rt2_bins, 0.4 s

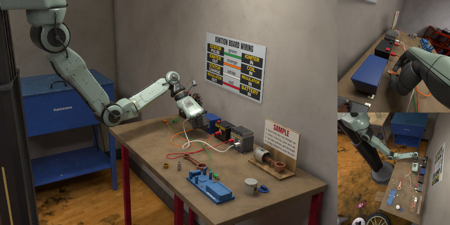R 692 126 29, 33 3 -94, 21 -98 4, 2, tips 23 41 129, 24 68 131, 8 55 74, -14 52 67. Base. Camera 217 -1505 734, 18 92 -35, 98 -19 0

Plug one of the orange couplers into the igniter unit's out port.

0 136 131 128 128 130 128 255 128 128 128 128 128 128 128 127 129 128 128 128 128 128 128
